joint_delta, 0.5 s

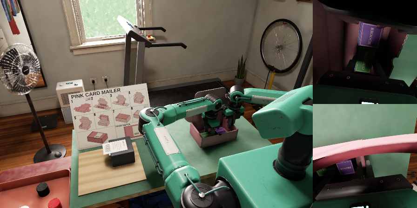R joints 91 44 -90 101 -90 90 -124, 595 -212 51, 1 0 -100, 3 -100 0, 9. L joints 94 7 -97 83 95 -83 -13, 585 -75 31, 0 -1 -100, -100 -2 0, 49. Torso joints 577. Base. Camera -248 456 844, 81 -23 -54, -28 -96 -2

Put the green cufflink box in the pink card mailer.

R497501498501497497499491 L533510534507526462499515 B500500500
